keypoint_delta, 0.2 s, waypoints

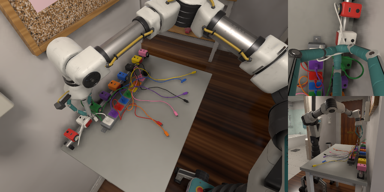R -256 530 339, -18 98 4, -59 -15 79, 0, tips 0 -3 199, 5 1 201, -1 4 201. Base. Camera 681, -3 79 62, 100 4 0

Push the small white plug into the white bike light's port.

R507499496526507465473494536t500523489i466483481m530479481 B500500500
